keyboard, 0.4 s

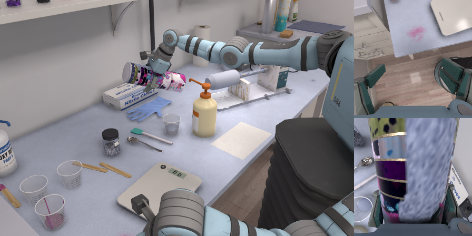R -129 502 1116, -51 86 8, -32 -27 91, 69. L -60 536 368, -29 90 33, 79 3 61, 120. Camera 1455, 0 50 86, 100 0 0

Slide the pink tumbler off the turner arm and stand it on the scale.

R> a49 r28 s74 k15 e11 j7 x10
